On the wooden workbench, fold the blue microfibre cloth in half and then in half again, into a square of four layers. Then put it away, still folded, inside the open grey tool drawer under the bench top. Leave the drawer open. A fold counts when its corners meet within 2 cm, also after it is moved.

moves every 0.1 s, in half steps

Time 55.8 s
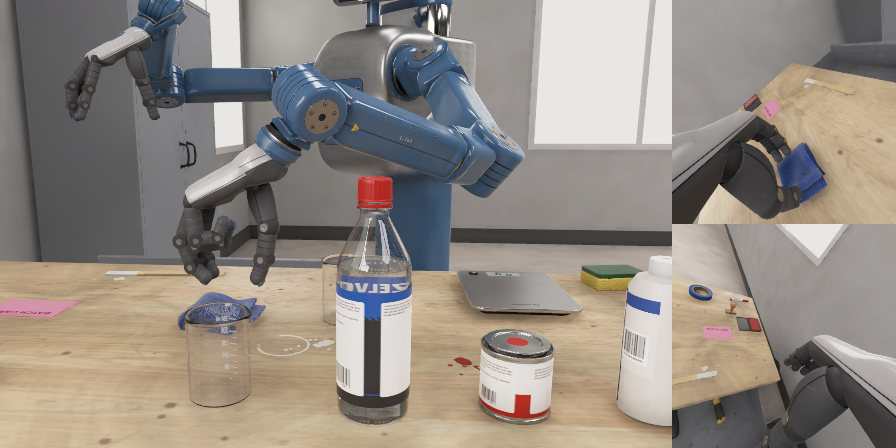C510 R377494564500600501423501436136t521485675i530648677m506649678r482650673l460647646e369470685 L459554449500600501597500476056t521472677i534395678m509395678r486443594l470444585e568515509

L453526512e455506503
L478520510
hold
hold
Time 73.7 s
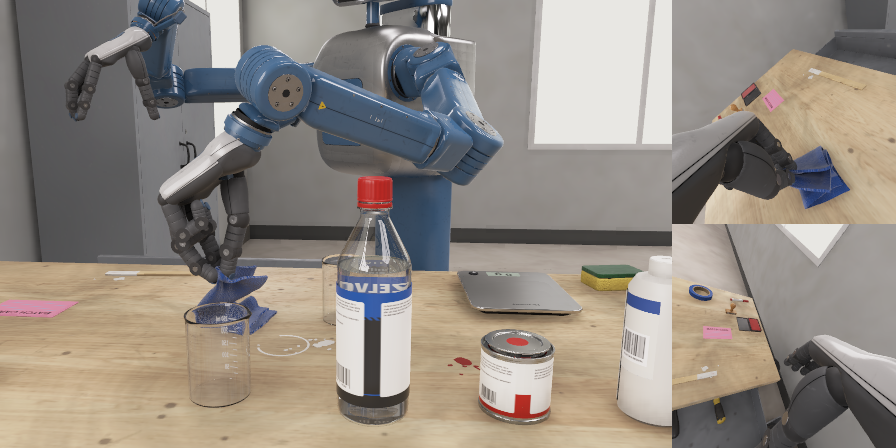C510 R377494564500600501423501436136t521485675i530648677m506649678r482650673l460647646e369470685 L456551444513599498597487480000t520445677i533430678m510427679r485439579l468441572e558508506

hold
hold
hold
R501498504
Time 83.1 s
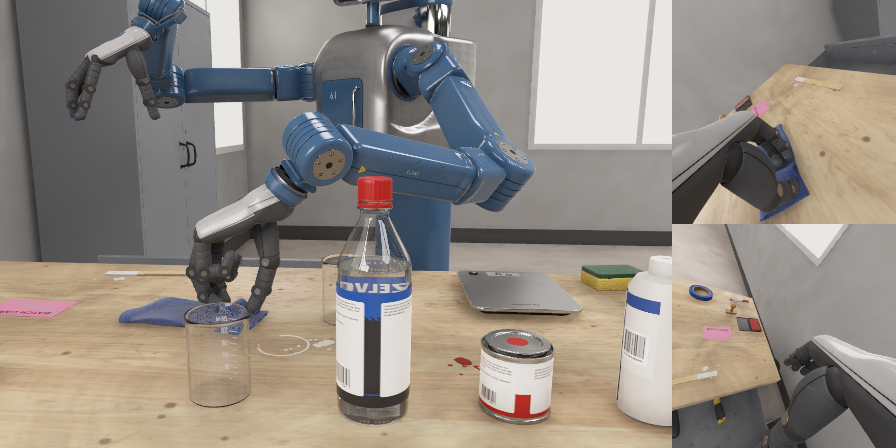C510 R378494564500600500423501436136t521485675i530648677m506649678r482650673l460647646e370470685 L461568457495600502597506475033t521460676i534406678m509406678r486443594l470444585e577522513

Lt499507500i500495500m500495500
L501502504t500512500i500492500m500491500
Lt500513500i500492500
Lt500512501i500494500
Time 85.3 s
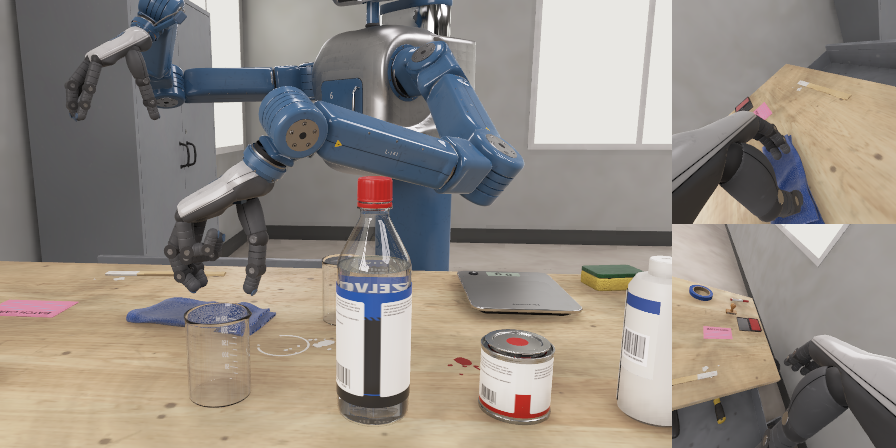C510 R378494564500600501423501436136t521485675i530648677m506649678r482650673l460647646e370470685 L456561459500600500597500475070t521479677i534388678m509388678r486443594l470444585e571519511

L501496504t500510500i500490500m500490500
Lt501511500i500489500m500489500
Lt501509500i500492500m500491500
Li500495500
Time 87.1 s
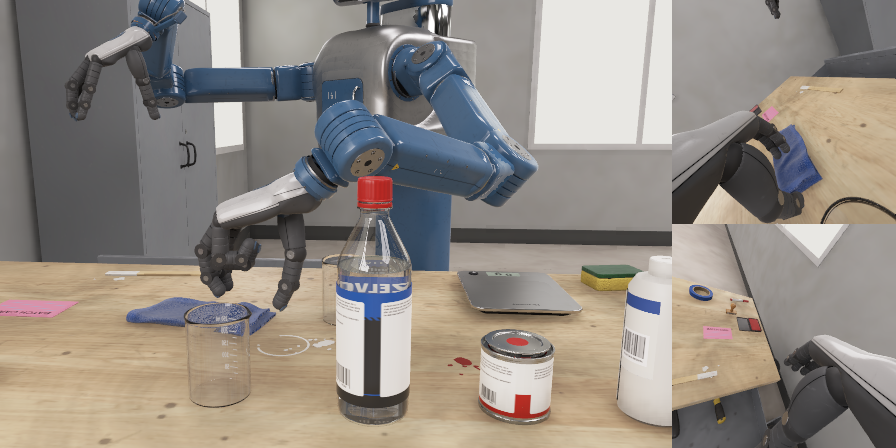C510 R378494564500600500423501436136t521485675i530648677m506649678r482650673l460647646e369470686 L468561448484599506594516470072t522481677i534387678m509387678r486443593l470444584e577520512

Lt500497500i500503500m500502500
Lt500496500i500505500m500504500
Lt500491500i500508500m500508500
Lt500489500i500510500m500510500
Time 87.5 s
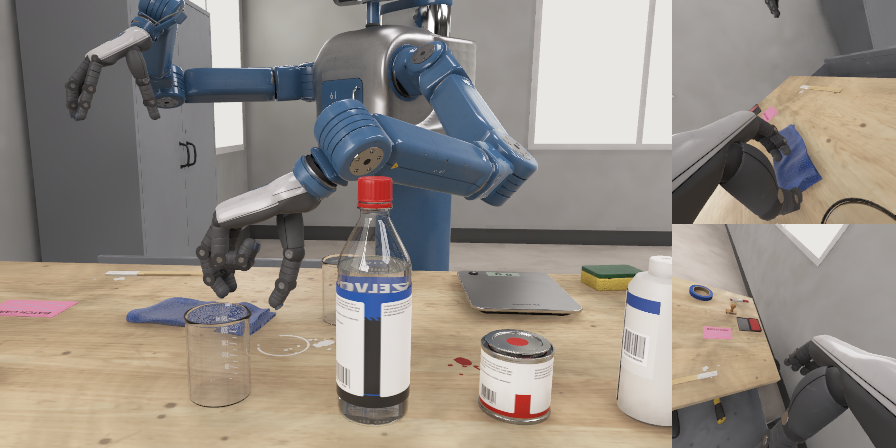C510 R378494564500600500423501436136t521485675i530648677m506649678r482650673l460647646e370470685 L468561448485599505594516470060t522474676i533393678m509393678r486443594l469445585e577520512

Lt500490500i500511500m500511500
Lt500496500i500502500m500502500
Lt501484497i499508499m500508498r500500497l501499497
Lt500501500i500502500m500502500r499500500l501500500
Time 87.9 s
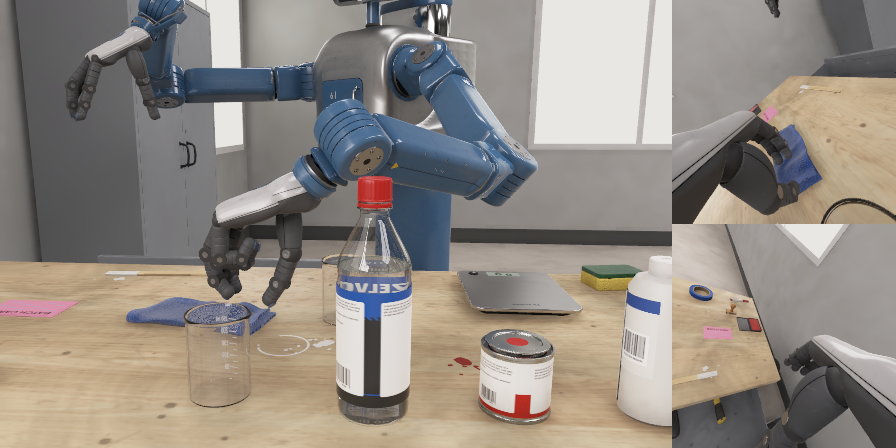C510 R378494564500600501423501436136t521485675i530648677m506649678r482650673l460647646e370470685 L468561448485599505594516470034t522459675i533404678m509404677r486443592l470444583e577520512

Lt499500500r500500501
Lt500492498i500505499m500504499r500500499l501500500
Lt500501500i501500500m500500501r500500501l500500501
Lt500496500i500503500m500503500r500500499l500500499
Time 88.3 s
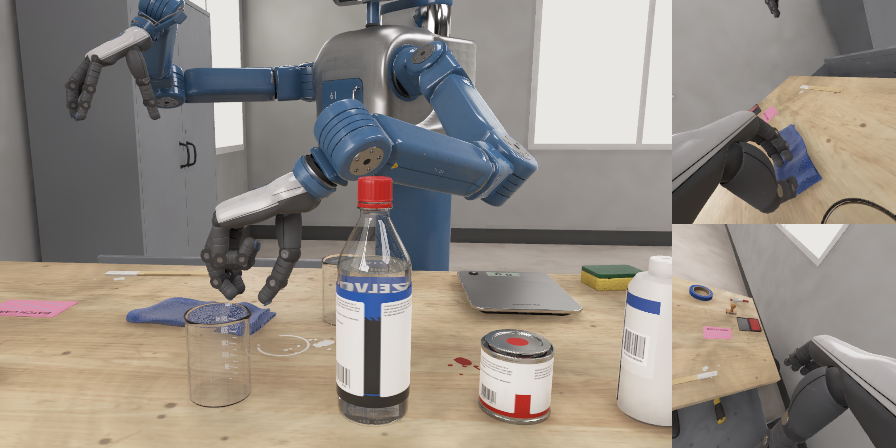C510 R378494564500600501423501436136t521485675i530648677m506649678r482650673l460647646e370470685 L468561448485599505594516470031t522459675i534406677m509406677r486443593l470445584e577520512

Lt499506502i500497501m500497501r500500501l500500501
hold
Lm500498500
Lt500502500
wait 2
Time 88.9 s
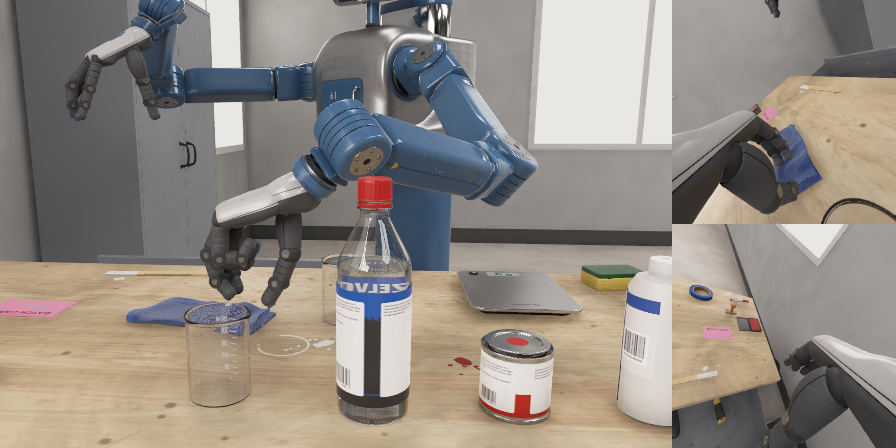C510 R378494564500600501423501436136t521485675i530648677m506649678r482650673l460647646e370470685 L468561448485599505594516470037t521463677i533404678m509404678r486443593l470445585e577520512

L499496503
hold
hold
hold
L501504504
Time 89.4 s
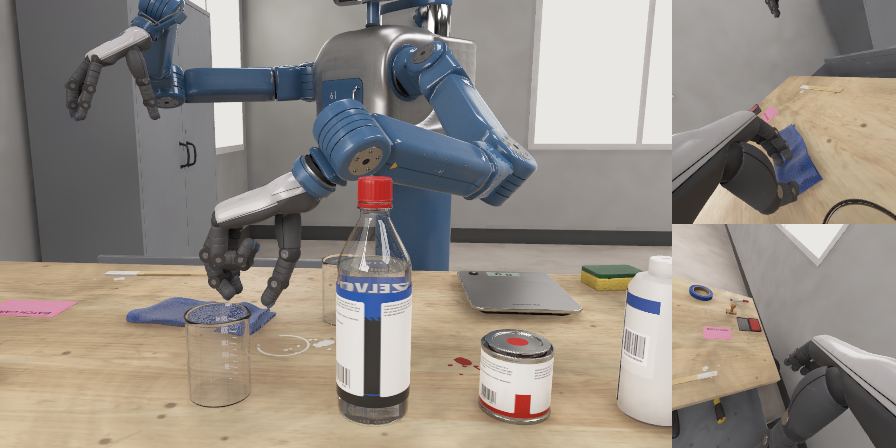C510 R378494564500600501423501436136t521485675i530648677m506649678r482650673l460647646e370470685 L468561448485599505594516470038t521463677i533404678m509404678r486443593l470445585e577520512

L501518502
L500528500
L500530500
L501524502
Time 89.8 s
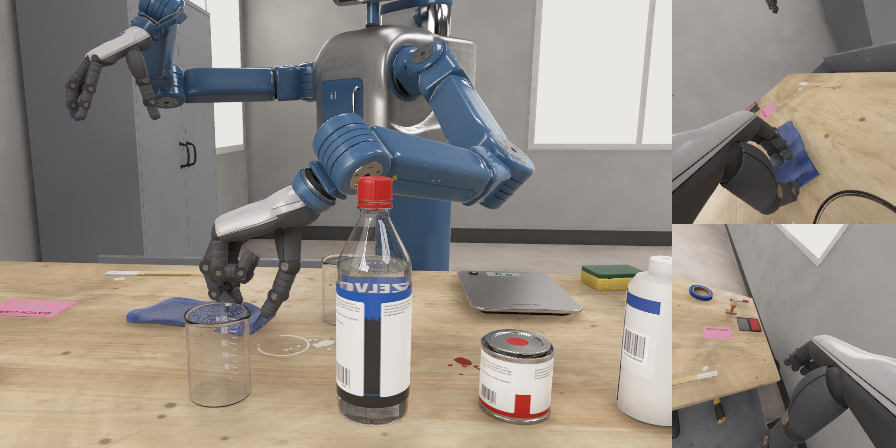C510 R378494564500600500423501436136t521485675i530648677m506649678r482650673l460647646e370470685 L468566447485599505594516470038t521463676i533404678m509404678r486443593l470445585e576521512

L501514504
L499504504
L499504504
hold
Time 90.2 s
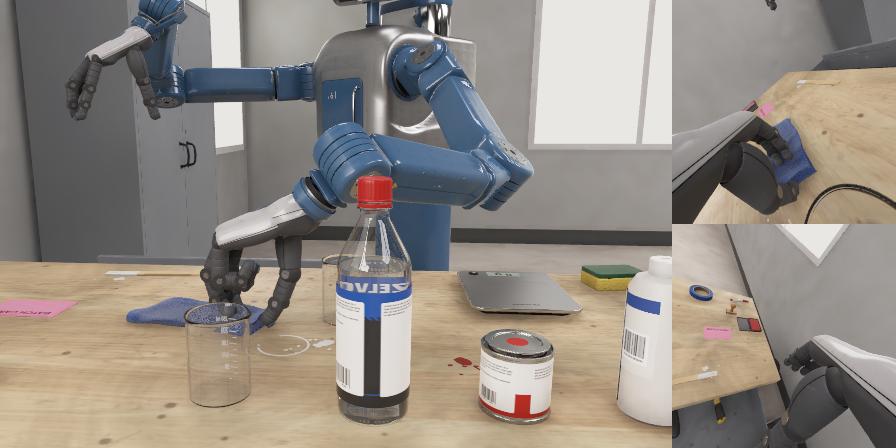C510 R378494564500600500423501436136t521485675i530648677m506649678r482650673l460647646e369470685 L468568447485599505594516470037t521463676i533404678m509404678r486443593l470445585e576522513

L499502504
Lt501497500i500504500m500503500
Lt501496500i500505500m500505500
L499504504i500505500
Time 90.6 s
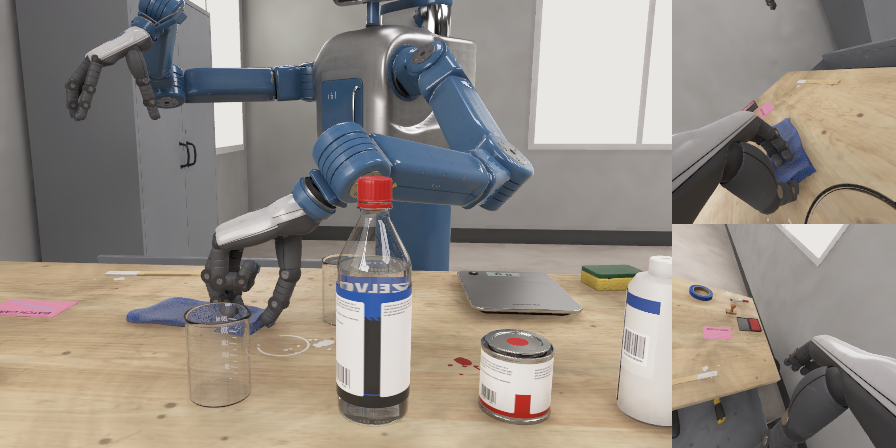C510 R378494564500600500423501436136t521485675i530648677m506649678r482650673l460647646e370470685 L468568447486599505594515470035t521462676i533406678m509405678r486443593l470445585e576522513

Lt500496500i500505500m500505500
Li500505500m500505500
L497502503t500496500i500506500m500505500
Lt500496500i500506500m500505500
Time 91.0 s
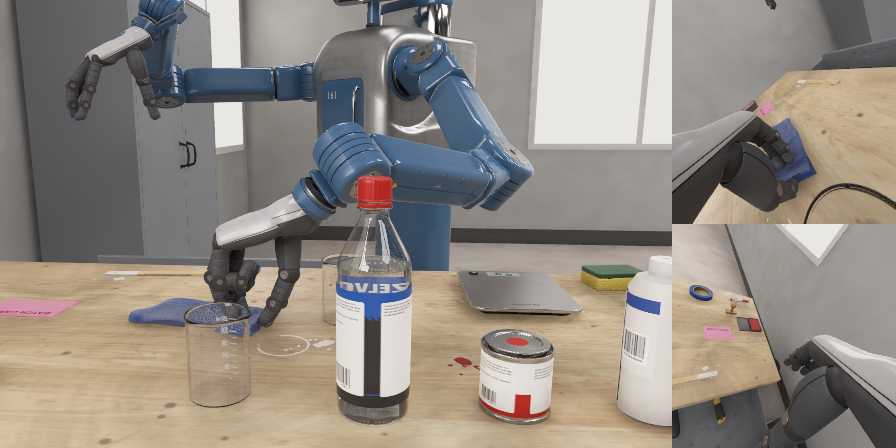C510 R378494564500600500423501436136t521485675i530648677m506649678r482650673l460647646e370470685 L468569447486599505594515470024t521458676i533413678m509413678r486443593l470445585e576522513

Lt500496500i500506500m500505500
L499502504t500496500i500506500m500505500
Lt500496500i500506499m500505500
Lt500495500i500507499m500505500
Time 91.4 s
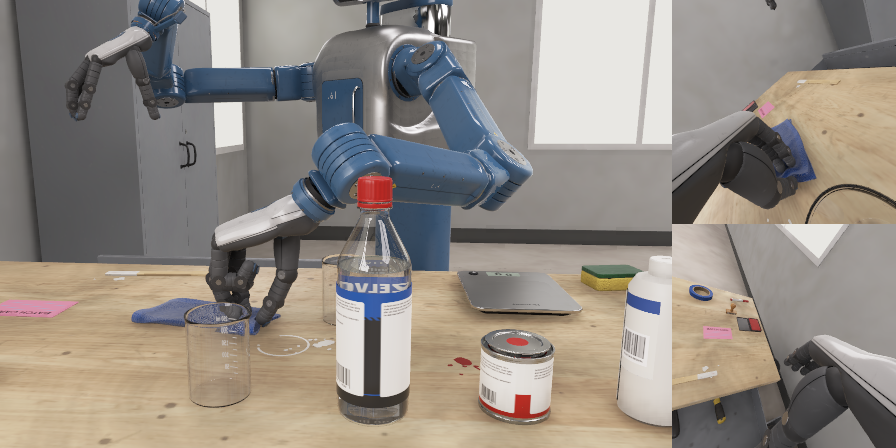C510 R378494564500600500423501436136t521485675i530648677m506649678r482650673l460647646e370470685 L468569447485599505594515470014t521455677i534420678m509418678r486443593l470445585e576522513

Lt500495500i500506500m500505500
L499504504t500495500i500505500m500506500
Lt500494500i500506500m500506500
Lt500493500i500506499m500507499
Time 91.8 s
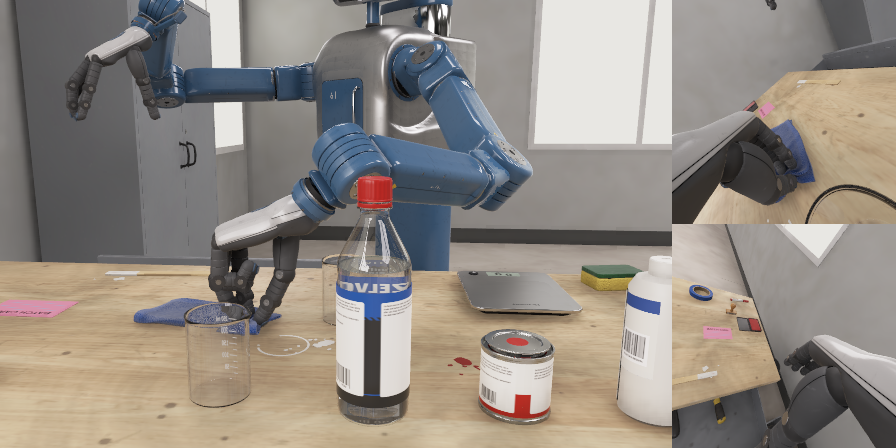C510 R378494564500600500423501436136t521485675i530648677m506649678r482650673l460647646e370470685 L468569447485599505594516470007t521452677i534425679m509422679r486443593l470445585e576522513

L501504504t500492500m500503499
Lt501496499i499504499m499504499
Lt502480494i497509497m499511495r500500498l500500498
Lt504466486i495516493m498518491r500500496l501500496
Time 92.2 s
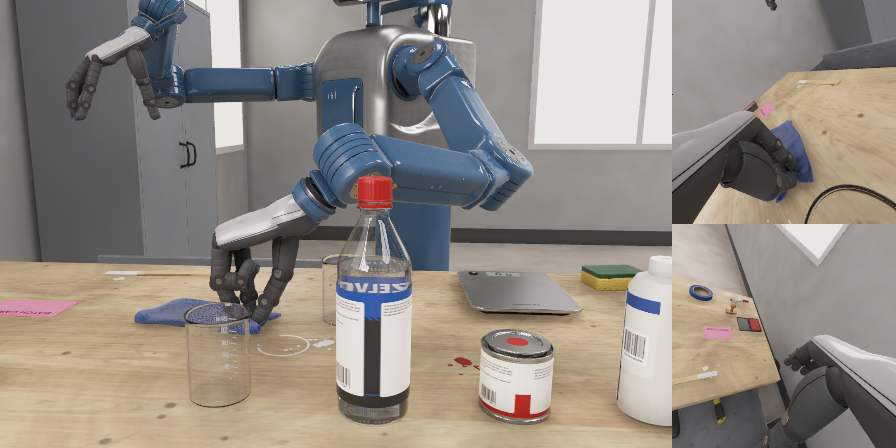C510 R378494564500600500423501436136t521485675i530648677m506649678r482650673l460647646e370470685 L468568447485599505594516470001t521449678i535428679m509425679r486443593l470445585e576522513

Lt506456480i493522490m498522488r500500496l501499496
L501502504r500500496l501499496
Lr500500496l501499496
L501502502t508458481i497523490r500500496
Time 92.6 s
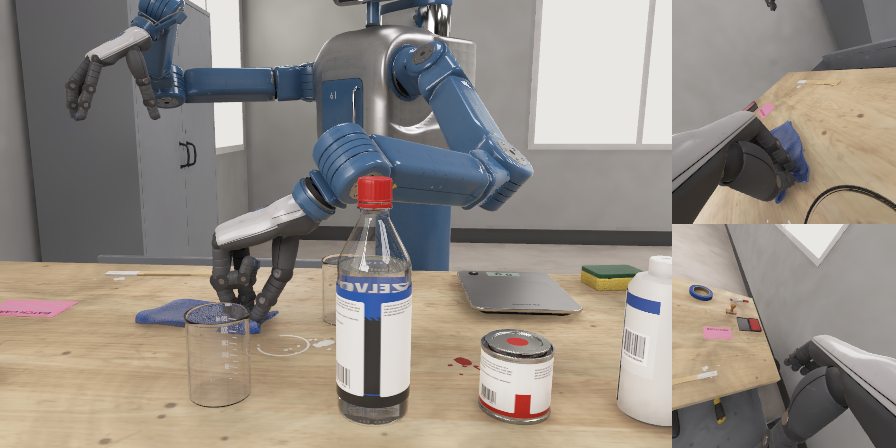C510 R378494564500600500423501436136t521485675i530648677m506649678r482650673l460647646e370470685 L468569447485599505594516470000t518446677i530428679m507427678r486443588l470444579e576522513

Lr500499496l500499497
Lr499499496l500499497
L499494504497500492500r499499496l500499497
L496480506493500479500r499499497l500499497
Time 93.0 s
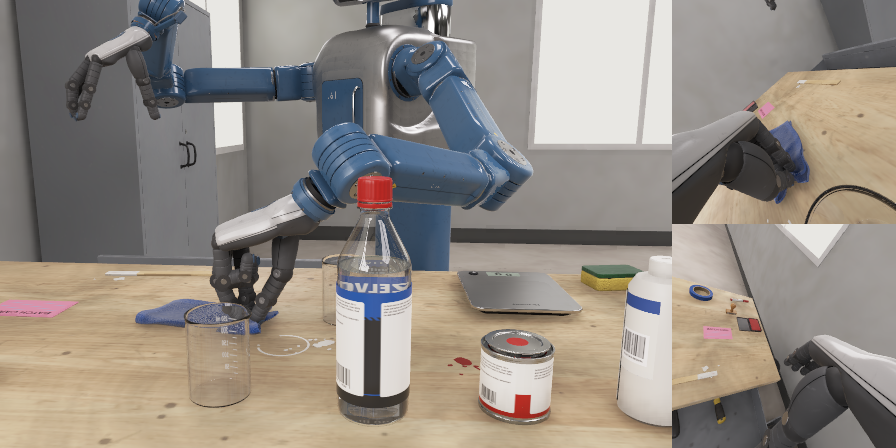C510 R378494564500600500423501436136t521485675i530648677m506649678r482650673l460647646e370470685 L468568447486599505594514470000t518446677i530428679m507427678r486442583l470442575e575522513

L489466506489500468500r500498497
L482452508487500462500l500499498
L473448514487500462500r500498498l500499499
L465454514487498462500r499498499
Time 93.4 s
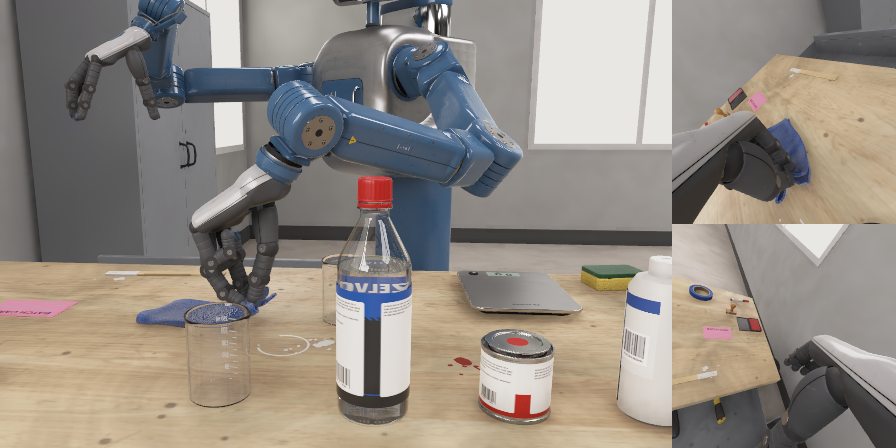C510 R378494564500600501423501436136t521485675i530648677m506649678r482650673l460647646e369470685 L466561448511599497594488469000t518447677i530429678m507428678r486440580l469441572e567514508

L457464515487498464500
L449470518489500463500
L445478519489500462500
L443486520487500462500
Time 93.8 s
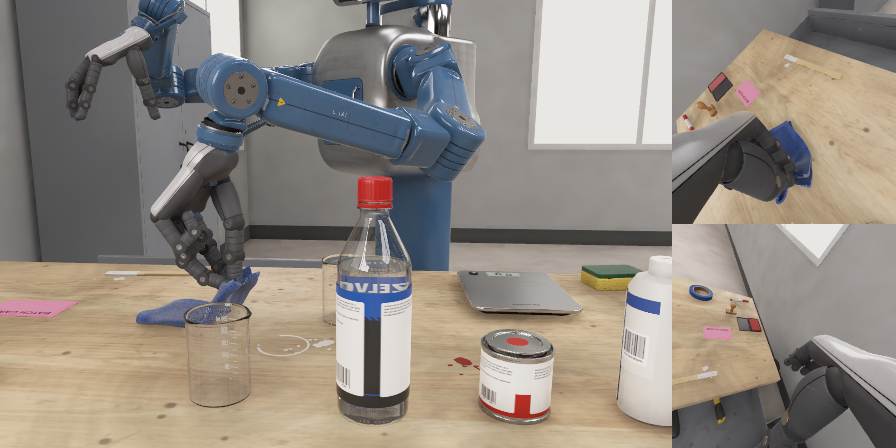C510 R378494564500600501423501436136t521485675i530648677m506649678r482650673l460647646e370470685 L459555450534594490589465472000t518447677i530429678m507428678r485439579l469441572e549506506

L445494519488498470500
L448498520492500484500
L453506518496500495500
L458514514
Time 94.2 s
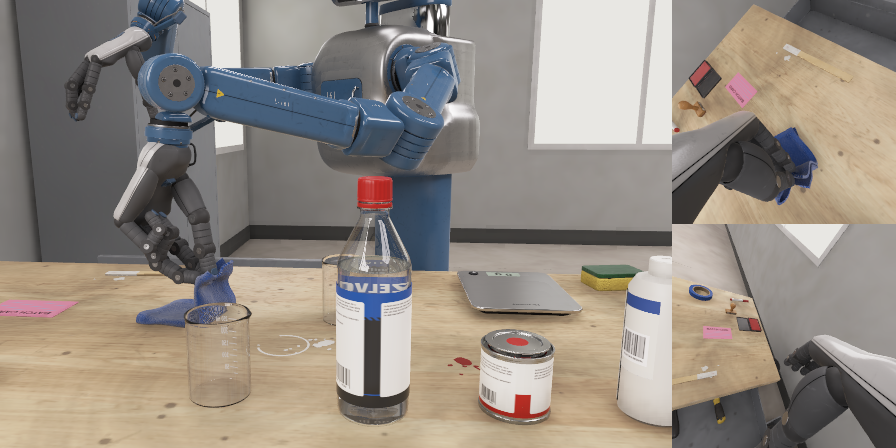C510 R378494564500600501423501436136t521485675i530648677m506649678r482650673l460647646e370470685 L447554453550585485582448475000t518447677i530429678m507429678r485439579l469441572e532502508

L470514512
R501498502 L484506508
hold
L503498503
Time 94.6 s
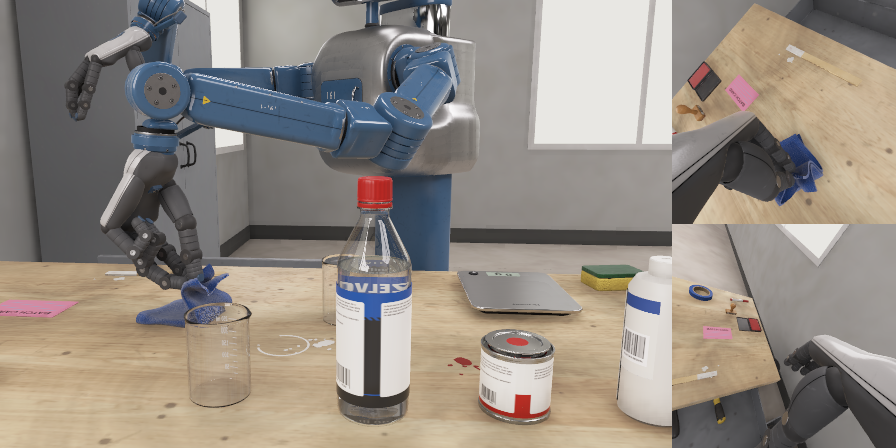C510 R378494564500600501423501436136t521485675i530648677m506649678r482650673l460647646e370470685 L443557454550585485582448476000t518447677i530429678m507429678r485439579l469441572e528502510

hold
L494498506
L477500514
L468506518
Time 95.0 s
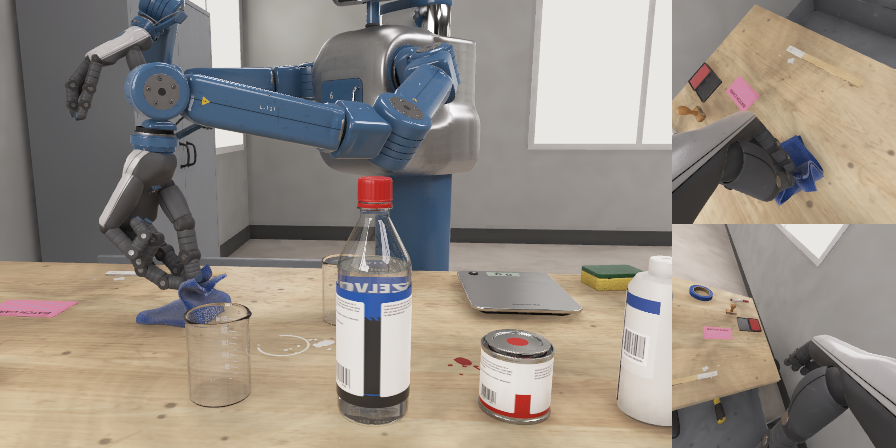C510 R378494564500600501423501436136t521485675i530648677m506649678r482650673l460647646e370470685 L441557455550585485582448476000t518447677i530429678m507429678r485439579l469441572e527502510

L470514517500500500500
R499498504 L481514511
hold
hold
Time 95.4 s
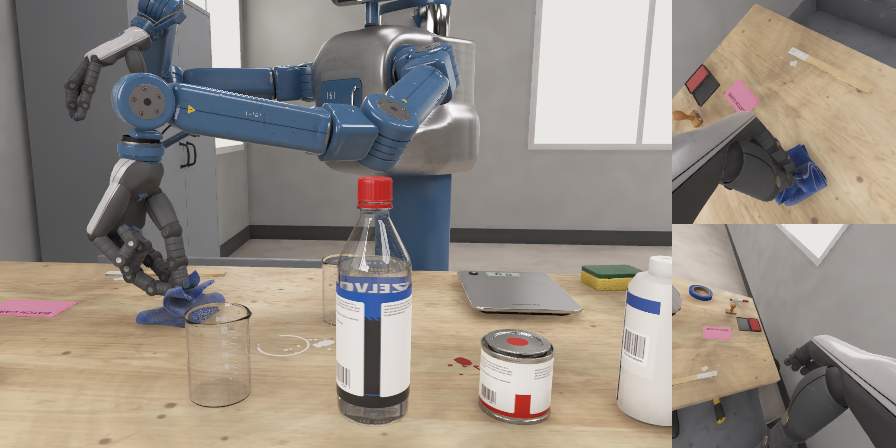C510 R377494564500600500423501436136t521485675i530648677m506649678r482650673l460647646e370470685 L436560457550585485582448475000t518447677i530429678m507428678r485439579l469441572e523503512

L503496503
hold
L501498504
L501508504
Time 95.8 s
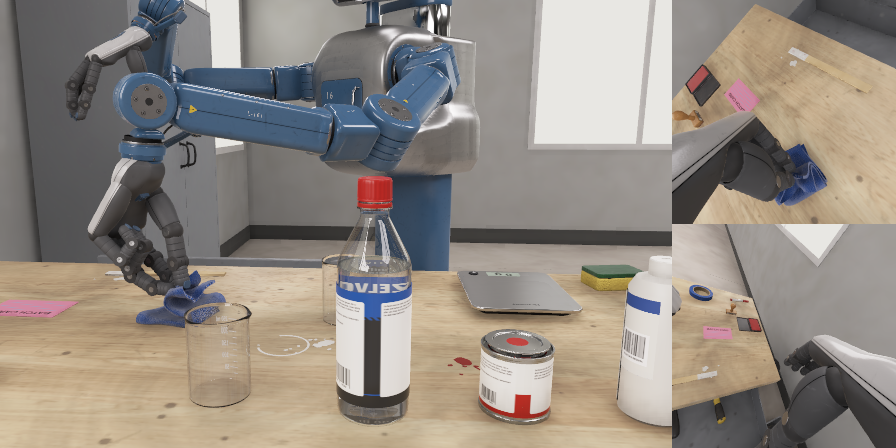C510 R378494564500600500423501436136t521485675i530648677m506649678r482650673l460647646e370470685 L437560457550586485582448475000t518447677i530429678m507428678r485439579l469441572e523503512

L503516503t508458481m500519489
L503512503501500502500t507470488i500512495m501509493r500501502l501501502
L503502503502500506500t504494496i504490501m501491498r500501506l501502505
L505496502502500512500t503512499i503479500m500480499r501505510l502504509
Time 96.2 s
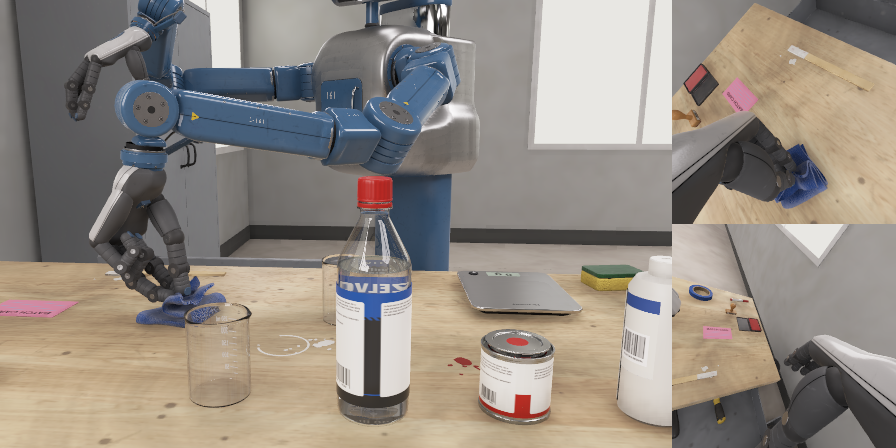C510 R377494564500600500423501436136t521485675i530648677m506649678r482650673l460647646e370470685 L437563457549586485582449475000t519447677i531429678m509427678r485440581l469441573e524504512

L505494502504500518500t502516500i501479500m500479500r500503511l501503509
L506494500505500521500t501518502i501482499m500484502
L506494500508500523500t500507501i500493499m500495501r500500503
L507496502509500525500i500499500r500500502l500500502
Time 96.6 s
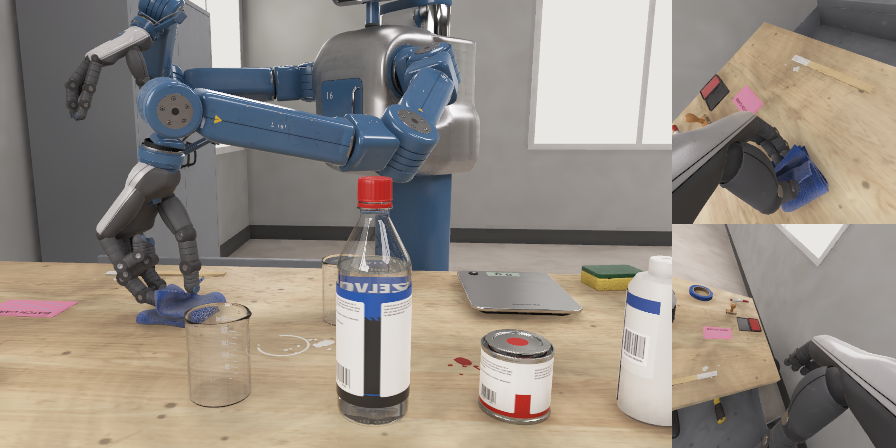C510 R378494564500600500423501436136t521485675i530648677m506649678r482650673l460647646e370470685 L437563457537592488588461473035t522462676i534405678m509404678r486443592l470445583e532508511

L507496502509498525500t500499500
L507496502506498523500m500501500
L506496500505500521500e525512500
L505496502505500513500
